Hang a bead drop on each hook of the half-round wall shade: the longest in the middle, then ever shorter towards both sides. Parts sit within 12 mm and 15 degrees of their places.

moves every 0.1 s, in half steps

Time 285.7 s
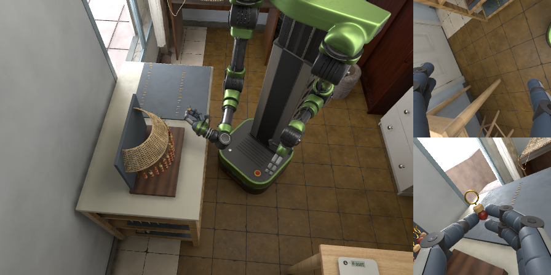C559 R479797466448505585576548544007t500488645i512513646m488510645e540788510 L588829404468585458552553567126t500575645i512426647m488426646e648778485

hold
B501501500
B505504500
R501498502 B511509500
B519516500
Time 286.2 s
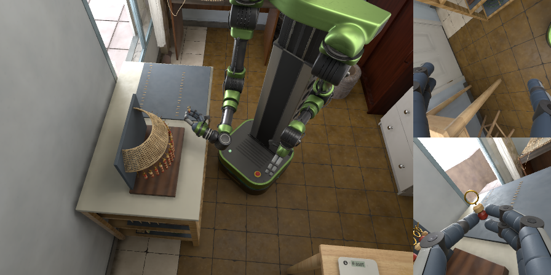C559 R479797464448505585576548544007t500488645i512513646m488510645e539788507 L588829402468585458551553567126t500575645i512426647m488426646e648778482

B526522500
B532526500
B537530500
R499500498500502500500 B542535500
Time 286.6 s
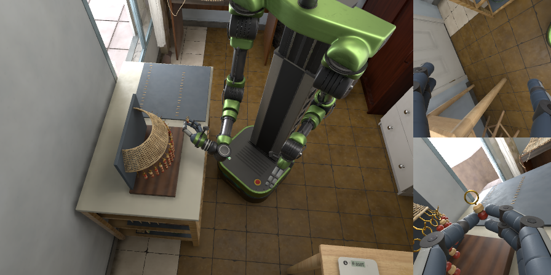C559 R477797446447505585576548544007t500488645i512513646m488510645e538788490 L586829384468585458551553567126t500575645i512426647m488426646e646778464

R500500500 B546538500
B548541501
B550543501
B552543500
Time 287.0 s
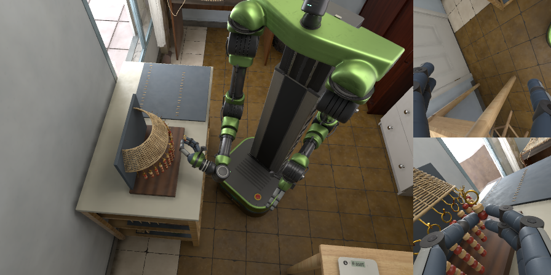C559 R475797422448505585576548543007t500488645i512513646m488510645e535788461 L584829360468585458551553567126t500575645i512426647m488426646e644778437

B553543500
B552543500
B550542500
B548539500
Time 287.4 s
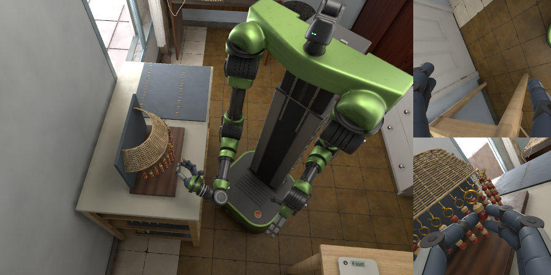C559 R471797389448505585576548543007t500488645i512513646m488510645e532788432 L581829327468585458551553568126t500575645i512426647m488426646e641778407

B544536500
B539533500
B534529500
B529524501
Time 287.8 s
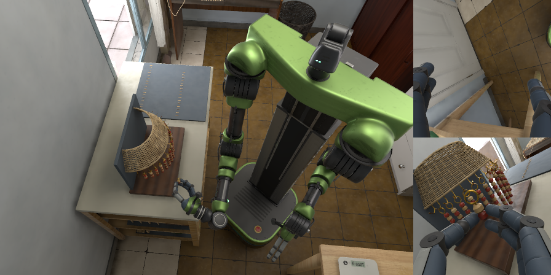C559 R470797365448505585576548543007t500488645i512513646m488510645e530788409 L579829303468585458551553568126t500575645i512426647m488426646e639778385

B522518501
B515513500
B509507499
hold
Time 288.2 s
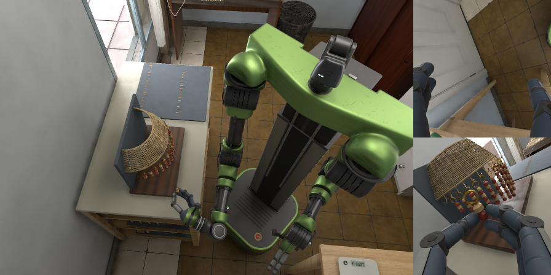C559 R469797356448505585576548543007t500488645i512513646m488510645e529788400 L578829294468585458551553568126t500575645i512426647m488426646e638778375

hold
hold
hold
hold
